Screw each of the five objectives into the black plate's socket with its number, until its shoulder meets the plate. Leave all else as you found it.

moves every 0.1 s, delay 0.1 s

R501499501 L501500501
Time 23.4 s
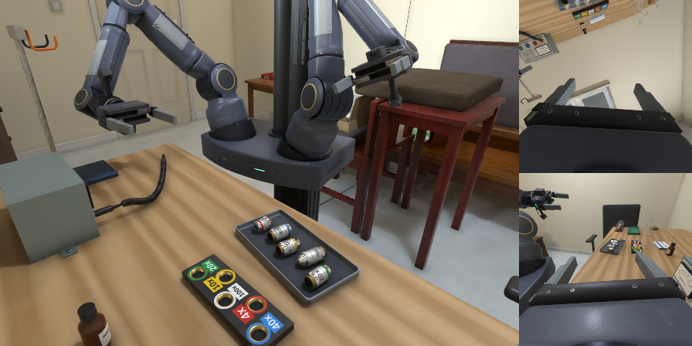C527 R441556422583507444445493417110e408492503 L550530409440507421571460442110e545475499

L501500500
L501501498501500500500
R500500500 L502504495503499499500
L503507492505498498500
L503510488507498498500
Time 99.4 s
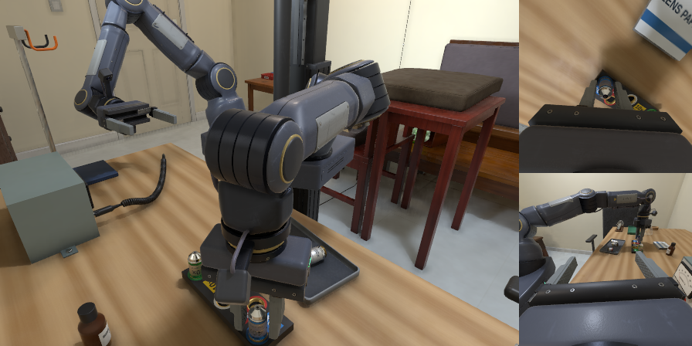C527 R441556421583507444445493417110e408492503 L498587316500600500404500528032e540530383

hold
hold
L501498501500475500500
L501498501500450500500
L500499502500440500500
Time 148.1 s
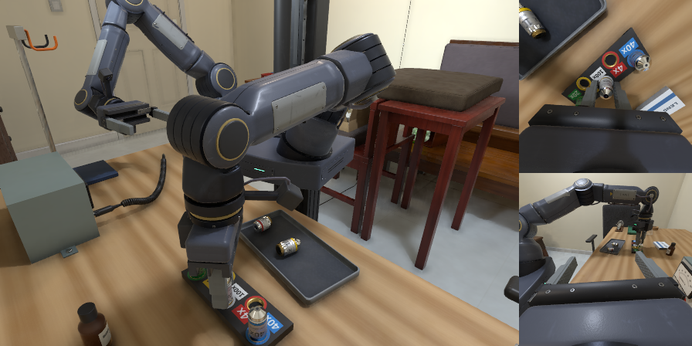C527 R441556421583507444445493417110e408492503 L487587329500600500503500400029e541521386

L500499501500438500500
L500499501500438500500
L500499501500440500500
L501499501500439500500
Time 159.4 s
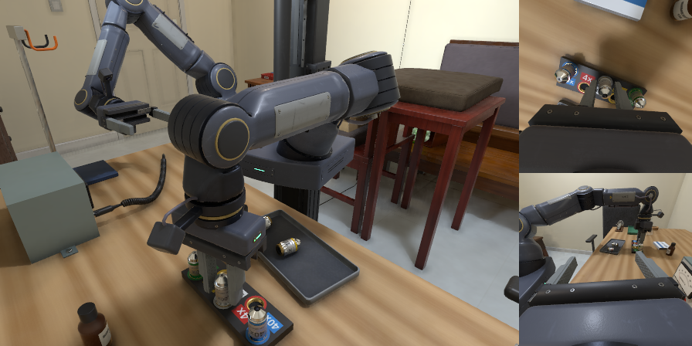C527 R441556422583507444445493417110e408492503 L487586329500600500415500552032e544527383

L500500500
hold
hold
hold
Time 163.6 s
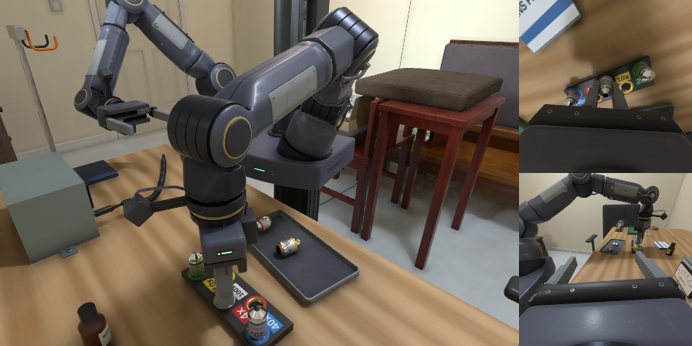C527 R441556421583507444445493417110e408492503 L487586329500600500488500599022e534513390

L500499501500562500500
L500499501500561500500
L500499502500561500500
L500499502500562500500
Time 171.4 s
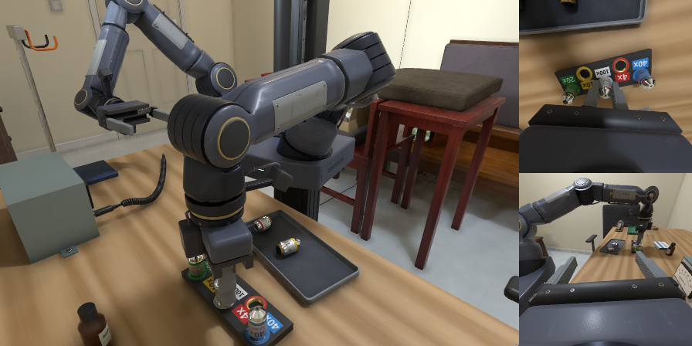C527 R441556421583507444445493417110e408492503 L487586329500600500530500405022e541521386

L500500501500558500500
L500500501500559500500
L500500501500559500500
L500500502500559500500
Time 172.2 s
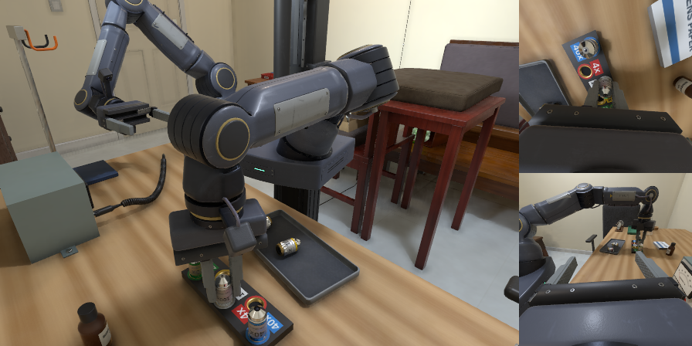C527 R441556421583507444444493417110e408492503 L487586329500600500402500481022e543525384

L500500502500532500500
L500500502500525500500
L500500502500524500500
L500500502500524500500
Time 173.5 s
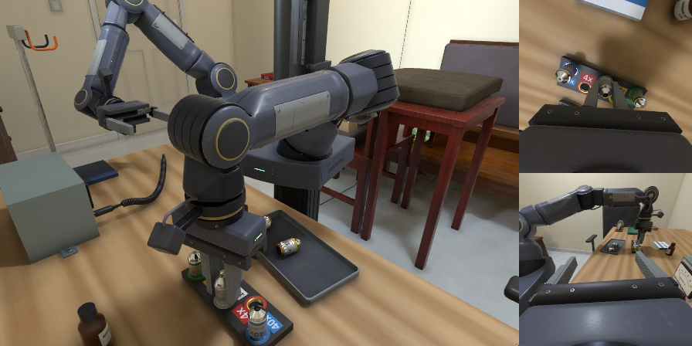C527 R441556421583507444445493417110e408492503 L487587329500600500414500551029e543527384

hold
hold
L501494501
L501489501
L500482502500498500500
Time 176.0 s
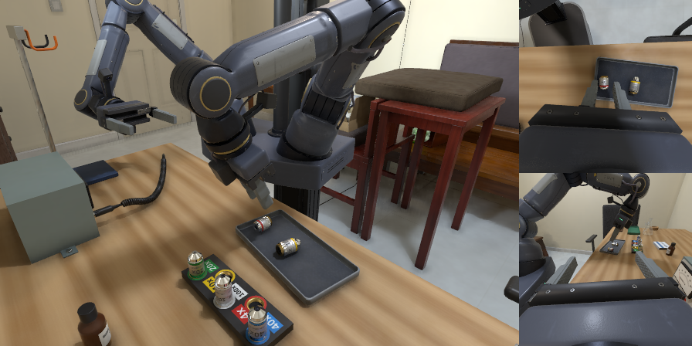C527 R441556421583507444445493417110e408492503 L500575372533590528561503420028e545501397

L501499501
hold
hold
L501503501501501499500
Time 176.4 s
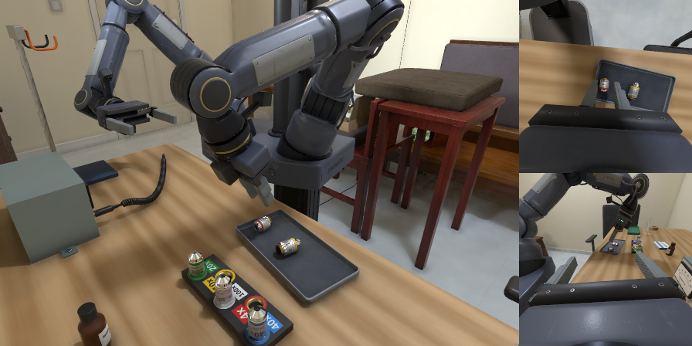C527 R441556421583507444445493417110e408492503 L501575373533590529566500425028e545501397

L500508501502501498500
L500515501503501497500
L500521500503501496500
L501523500503501496500
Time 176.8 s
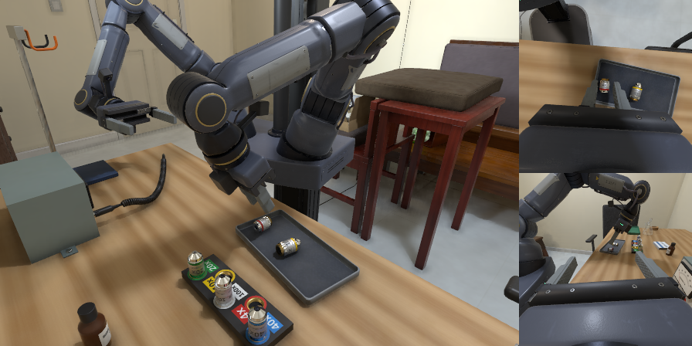C527 R441556421583507444444493417110e408492503 L501579373537587532565500424028e543503395

L501522501503501497500
L501518501502501498500
L500512500
L500507501
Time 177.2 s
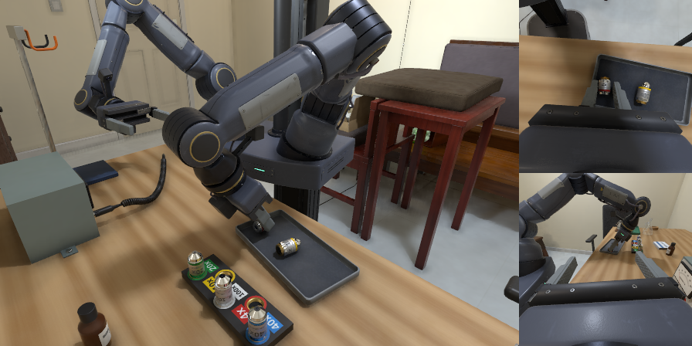C527 R441556421583507444444493417110e408492503 L501588372541585534564500423028e539509391

L500504501
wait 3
L501499501500500500472
hold
hold
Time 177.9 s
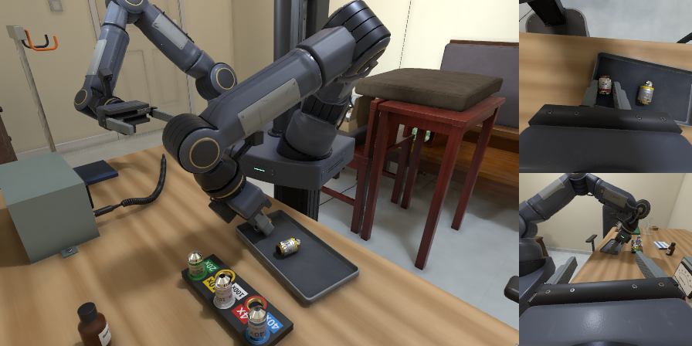C527 R441556421583507444445493417110e408492503 L501590373541585534564500423028e539510391

hold
hold
hold
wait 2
L500496501499500501500
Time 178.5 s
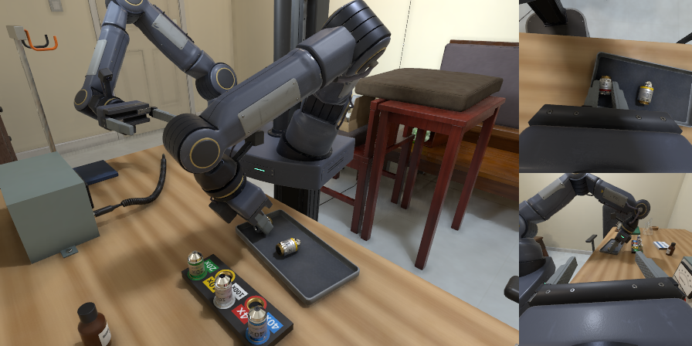C527 R441556421583507444445493417110e408492503 L501590373541585534564500423022e539510391

L500492500499500502500
L501486498497500504500
L502482494495501508500
L503480489492501514500
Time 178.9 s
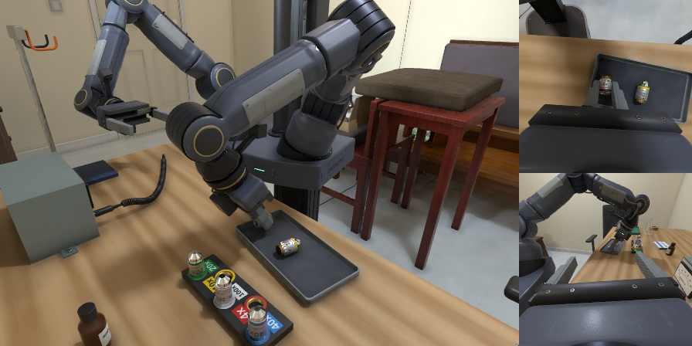C527 R441556421583507444445493417110e408492503 L501586372537587531564500423022e540508392

L503482483490502519500
L504485477487503523500
L505488475486503525500
L505489473485503526500
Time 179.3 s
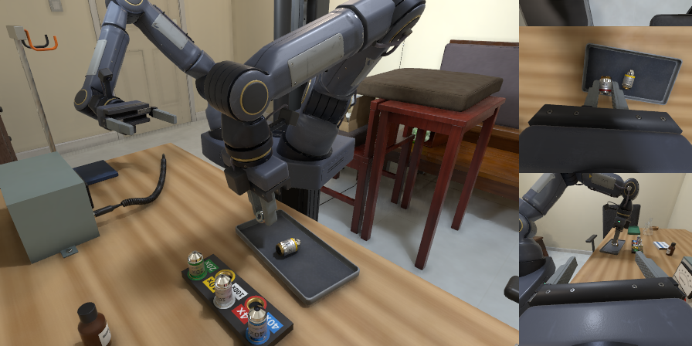C527 R441556421583507444445493417110e408492503 L502579364511598516560506420022e553499398

L505489473485503526500
L505490473484503525500
L505490473483503525500
L505492473483504525500e544513511
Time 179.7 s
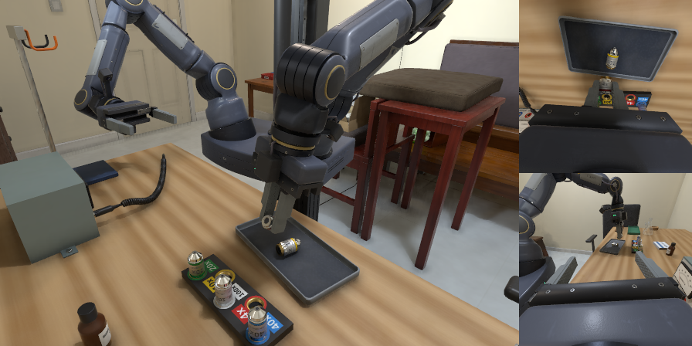C527 R441556421583507444445493417110e408492503 L504575351470595491553509415022e573494409

L505493473483504525500e552531503
L505496474483503525500e556547499
L505497474483502524500e552555498
L505499476484501522500
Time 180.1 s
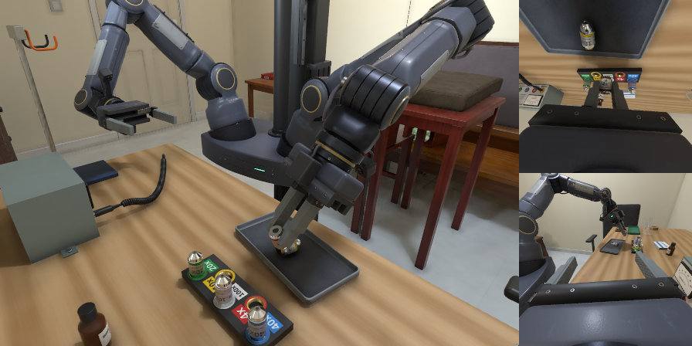C527 R441556421583507444445493417110e408492503 L506573340441577474546506411022e590505410

L504500480486501519500
L503500486490501513500
L502499491494501508500
L500499497497500504500
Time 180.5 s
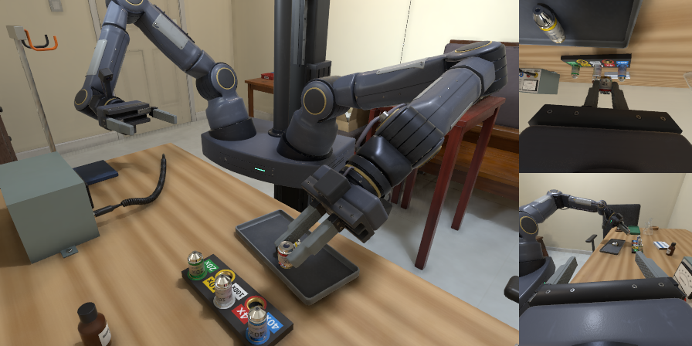C527 R441556421583507444445493417110e408492503 L507573332425556464544501410022e604526409

hold
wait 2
L500499501
hold
L497501500
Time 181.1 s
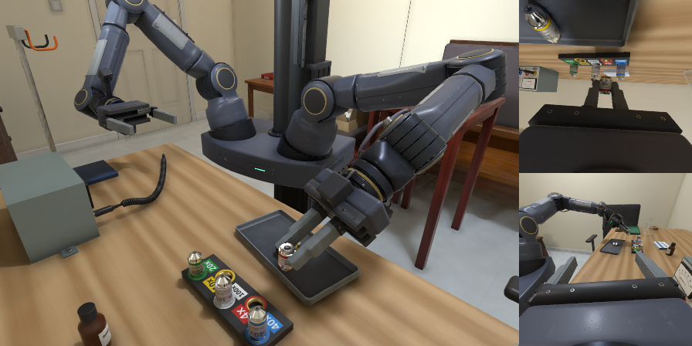C527 R441556421583507444445493417110e408492503 L508573332424553463544500410022e606529409

L494504499
L488509496
L484513493
L481515492499500500500
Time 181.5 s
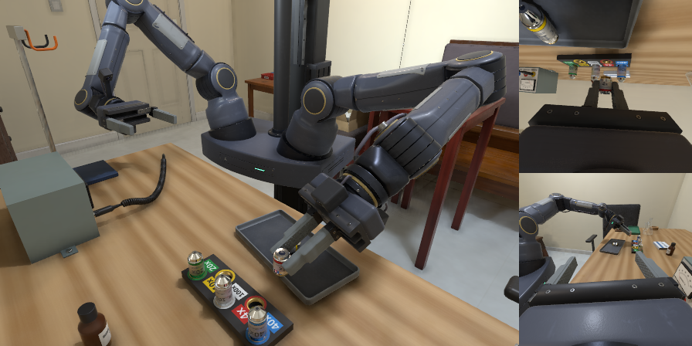C527 R441556421583507444444493417110e408492503 L505575331424553463544501410022e604531407

L482516493
L487514494
L492511497
L496507499
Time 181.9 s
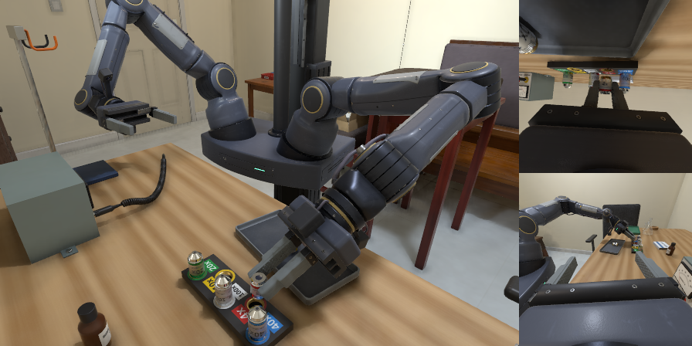C527 R441556421583507444444493417110e408492503 L498582327424553463544500410022e599535401

L498505500
L500503501
hold
hold
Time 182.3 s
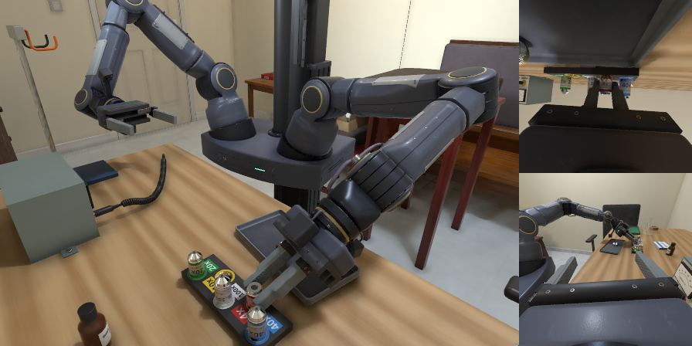C527 R441556421583507444445493417110e408492503 L496585326424553463544500410022e598536400

hold
hold
L500499501500500500510
hold
hold
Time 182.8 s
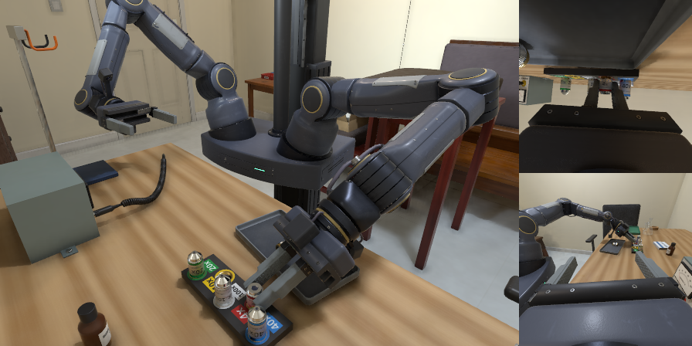C527 R441556421583507444445493417110e408492503 L497586327424553463544500410022e598537400

hold
L500499501502500498500
L500499501503500496500
L500499502506499493500
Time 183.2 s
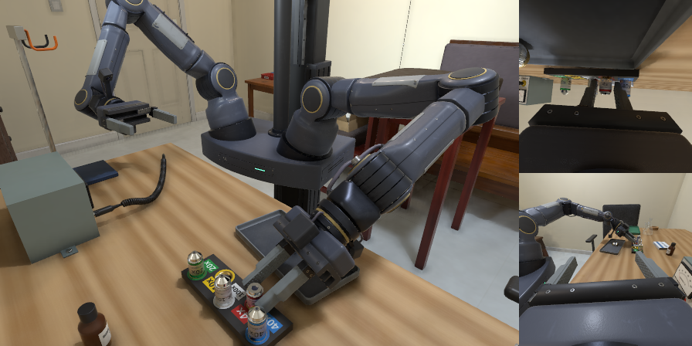C527 R441556421583507444445493417110e408492503 L496586327424554463544501410032e597536400

L501500502510497488500
L501500502514495483500
L501500501516494480500
L501500501516493479500e453467490
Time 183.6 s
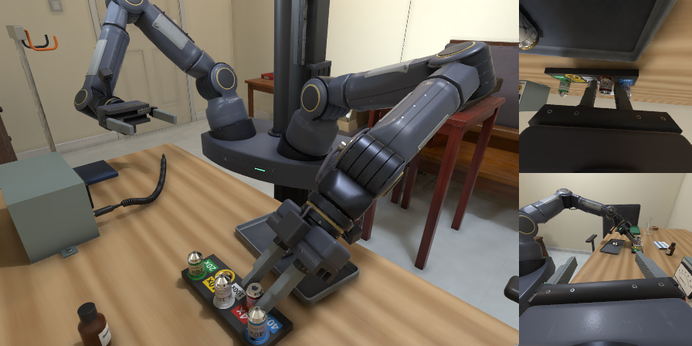C527 R441556421583507444444493417110e408492503 L497586327436570469548505412032e589523397

L501500501516492478500
L501499501516492476500
L501500501515491476500
L501500502514490477500
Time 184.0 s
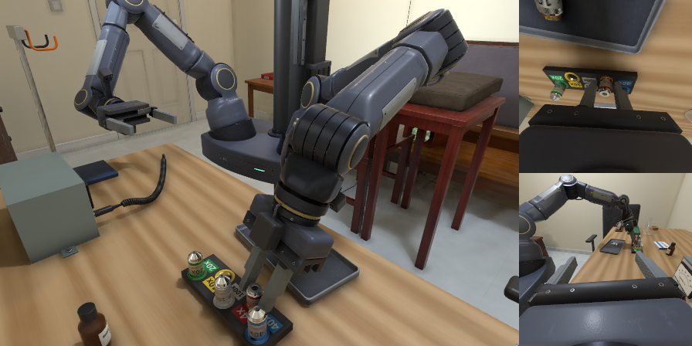C527 R441556421583507444444493417110e408492503 L497587327465592483559508420032e569513393

L501501502512490479500
L501501502509492484500
L500501502506495489500
L500500501503497494500
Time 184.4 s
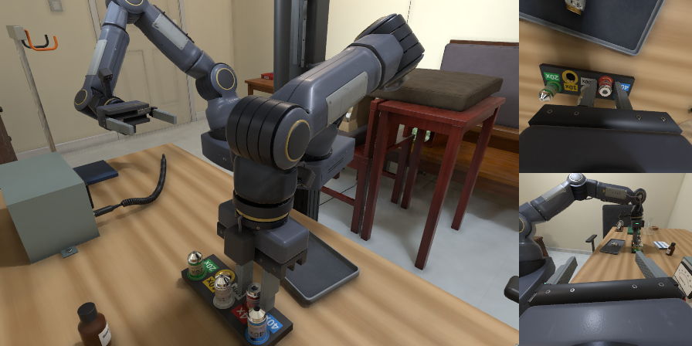C527 R441556421583507444444493417110e408492503 L498587327495600498571502430032e550516388

hold
hold
hold
L501499501500500500487
hold
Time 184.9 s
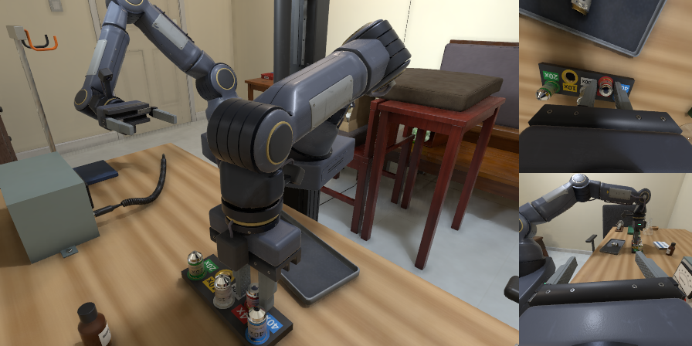C527 R441556421583507444444493417110e408492503 L497587327500600500573500432032e546517387

hold
hold
hold
hold
L500499501500512500496
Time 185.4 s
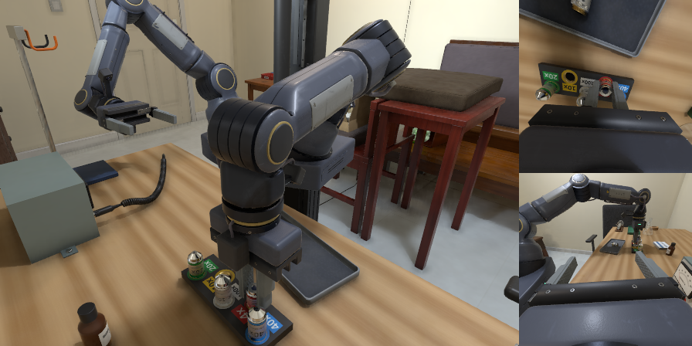C527 R441556421583507444445493417110e408492503 L498587327500600500573500432022e547517387

L500499501500534500500
L500499501500549500500
L500499501500555500500
L500499501500556500500
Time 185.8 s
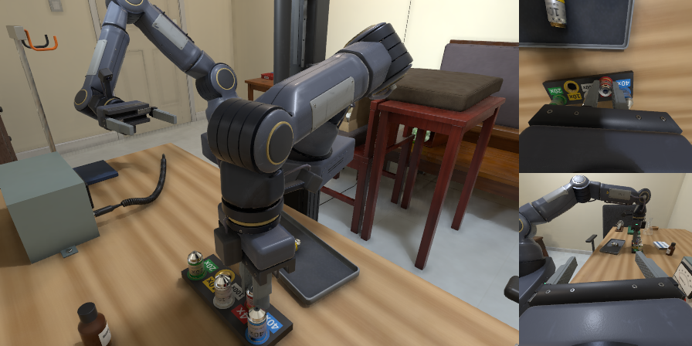C527 R441556421583507444445493417110e408492503 L498587327500600500540500408022e547518387

L500499501500556500500
L500499502500557500500
L500499502500555500500
L500499502500555500500
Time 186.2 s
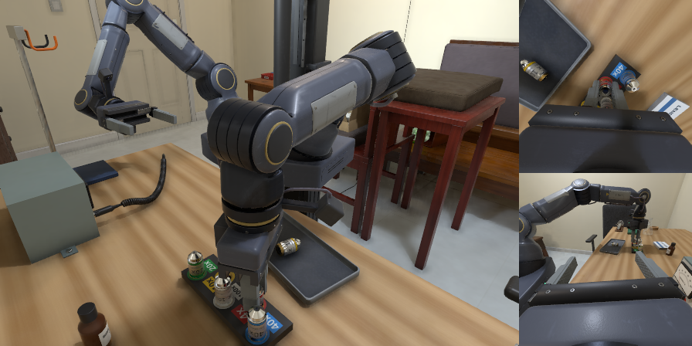C527 R441556421583507444445493417110e408492503 L498587327500600500460500409022e549521386

L500499502500555500500
L500499502500555500500
L500500502500556500500
L500500502500556500500
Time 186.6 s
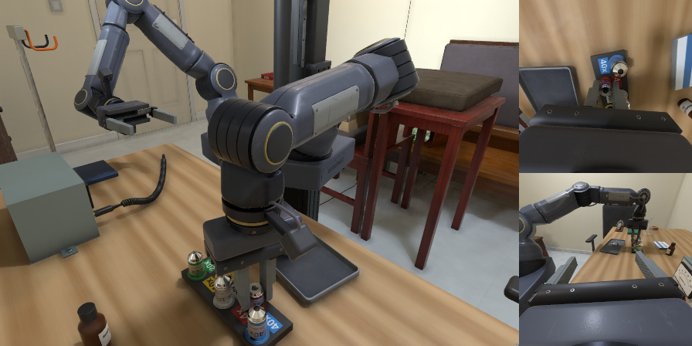C527 R441556421583507444445493417110e408492503 L498587327500600500406500466022e551523385

L500499502500556500500
L500499502500543500510
L500499502500521500507
hold
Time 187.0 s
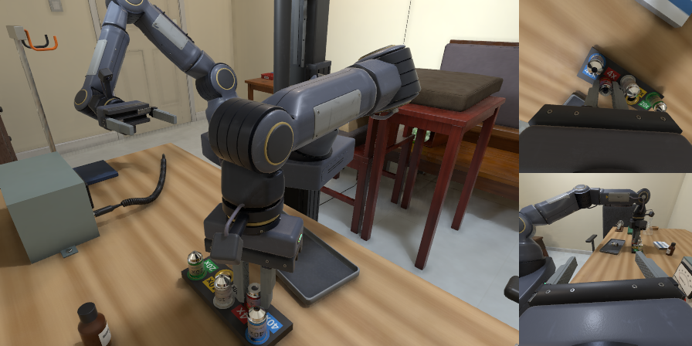C527 R441556421583507444445493417110e408492503 L497587327500600499408500539022e552525384

hold
hold
hold
hold
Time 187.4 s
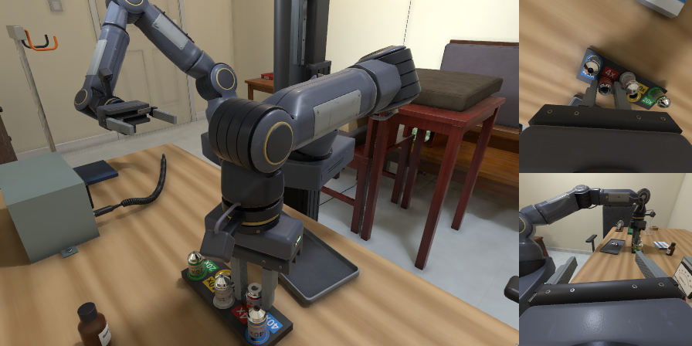C527 R441556421583507444445493417110e408492503 L497587327500600500410500544029e552525384

L501499501500500500500
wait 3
L500499501500475500500
L500499501500450500500
L500499501500440500500
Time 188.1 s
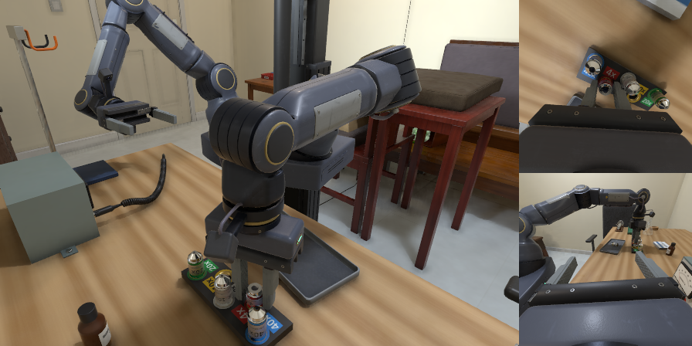C527 R441556421583507444445493417110e408492503 L498587327500600500405500532029e552525384

L500499501500439500500
L500499501500438500500
L500499500500438501500
L500499501500439501500
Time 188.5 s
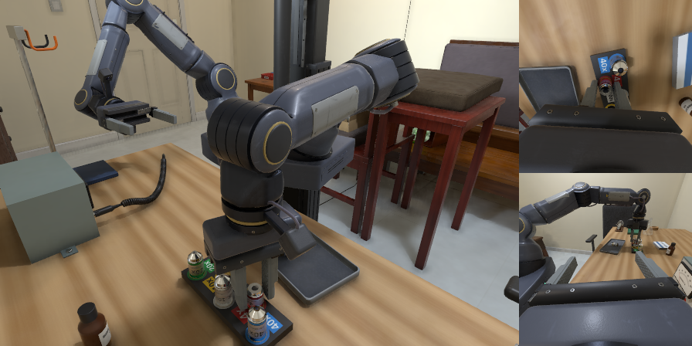C527 R441556421583507444445493417110e408492503 L497587327501600500415500447029e550523385

L501499501500439500500
L500499501500439500500e493492503
L500499501500439500500
L500499501500439500500
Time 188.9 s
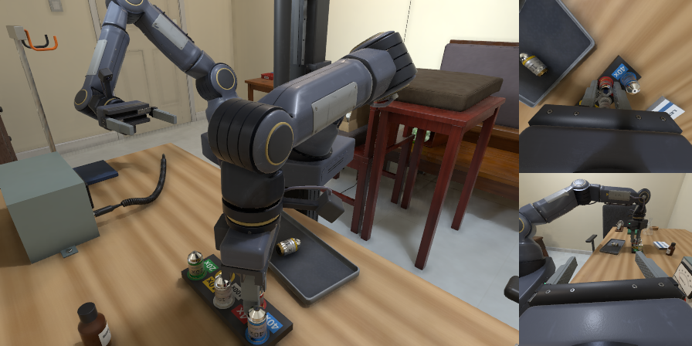C527 R441556421583507444445493417110e408492503 L498587327500600500488500401029e549520386

L500499501500440500500
L500499501500439500500
L501499501500440500500
L500499501500439500500
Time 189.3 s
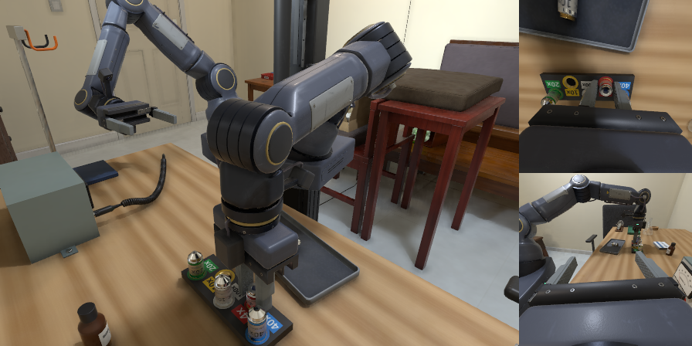C527 R441556421583507444445493417110e408492503 L498587327500600500570500428029e547517387

L500499501500439500500
L500499501499438500500
L501499501499439500500
L500499501500440500500
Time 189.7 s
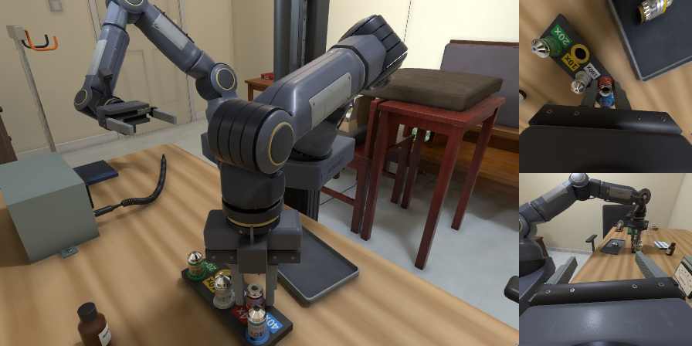C527 R441556421583507444445493417110e408492503 L498587327500600500600500510029e545515388

L500499501500439500500
L500499501500439500500
L500498501500439500500
L501498501500440500500
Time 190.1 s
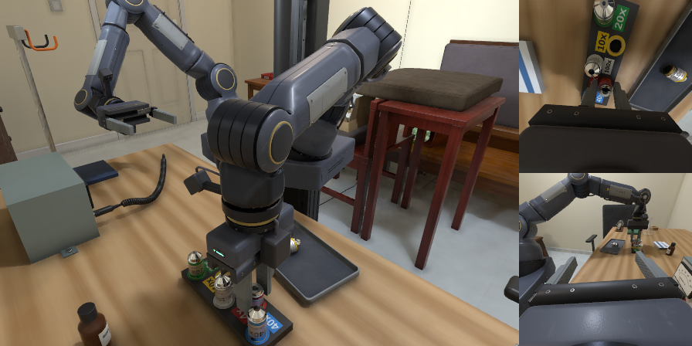C527 R441556421583507444445493417110e408492503 L497587327500600500546500589029e542512390

L500499501500438501500
L500499501500439501500e496499500
L500499501500443500490
L501499501500463500500
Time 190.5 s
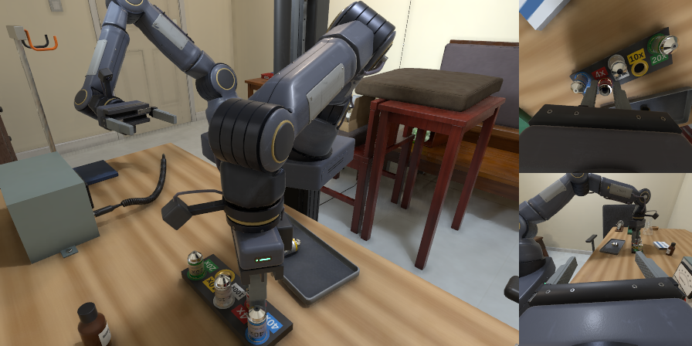C527 R441556421583507444445493417110e408492503 L497587327500600500471500596029e541511391

hold
hold
L500499501500500500500
hold
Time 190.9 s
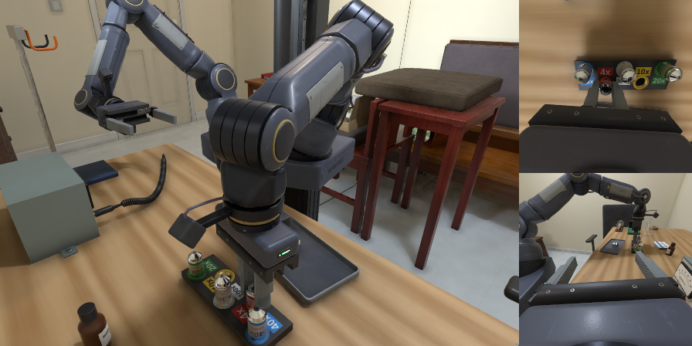C527 R441556421583507444445493417110e408492503 L498587327500600500441500581022e540510391

L500499501500504500500
L500500501500525500496
L500500501500548500500
L500500501500560500500
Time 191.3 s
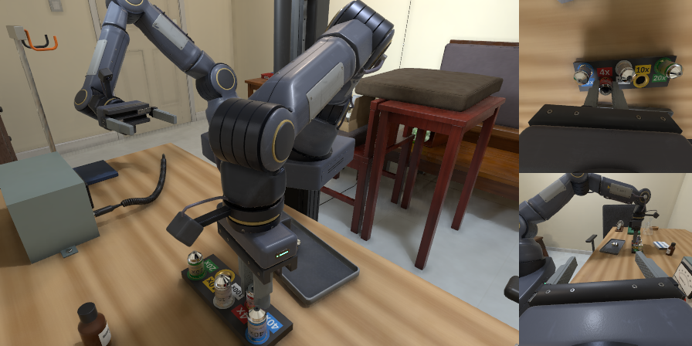C527 R441556421583507444445493417110e408492503 L498587327500600500453500588022e540510391

L500500501500562500500
L500500501500561500500
L500500502500560500500
L500500502500561500500
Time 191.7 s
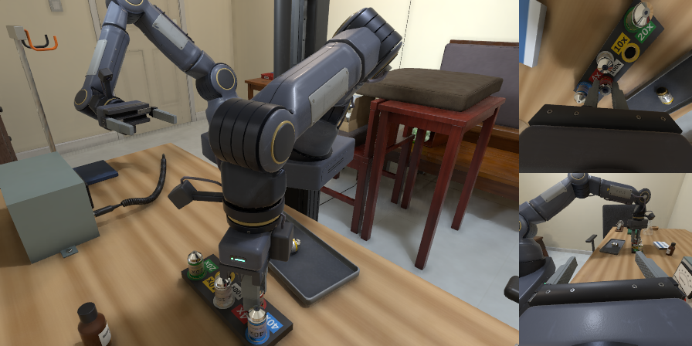C527 R441556421583507444445493417110e408492503 L498587327500600500539500592022e543513389

L500500502500561500500
L500500502500562500500
L500500502500562500500
L500500502500562500500
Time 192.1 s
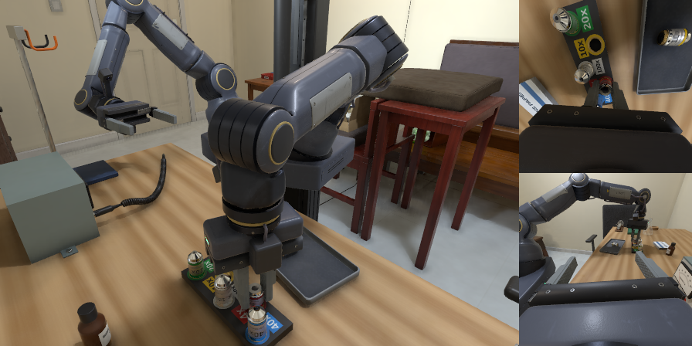C527 R441556421583507444445493417110e408492503 L498587327500600500596500528022e546516388

L500500502500561500500
L500500502500561500500
L500500502500561500500
L500500502500561500500
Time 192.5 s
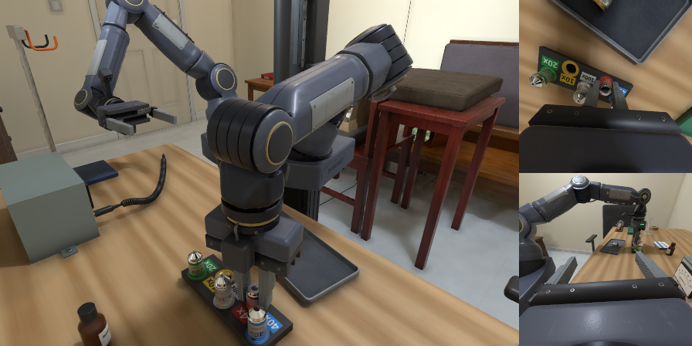C527 R441556421583507444445493417110e408492503 L497587327500600500581500442022e547519387

L501500502500561500500
L501500502500562500500
L501500502500561500500
L501500502500560500500
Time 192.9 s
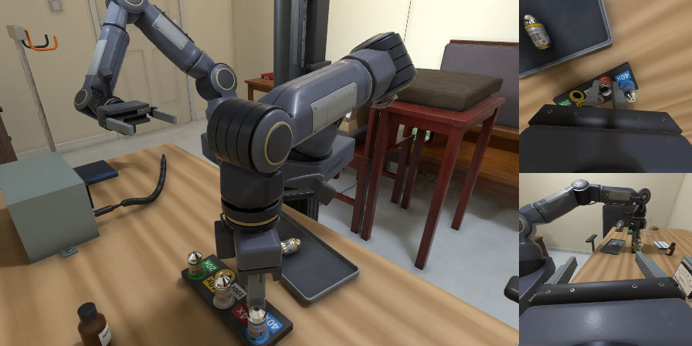C527 R441556421583507444445493417110e408492503 L497587327500600500505500400022e549521386

L500500501500561500500
L500500501500561500500
L500500501500562500500
L501500501500560500500
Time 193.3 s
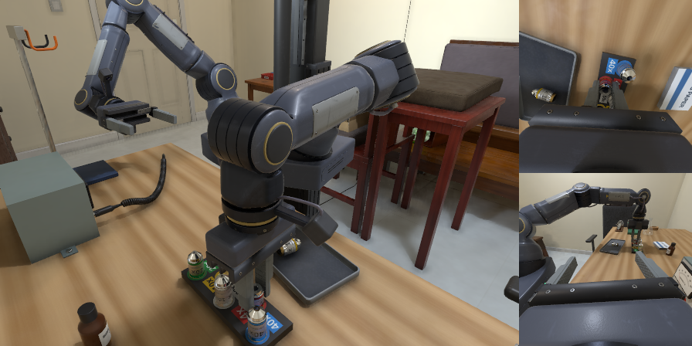C527 R441556421583507444445493417110e408492503 L497587327500600500425500434022e551524385

L500500501500561500500
L500500501500561500500
L500500501500557500510
L500500501500536500507
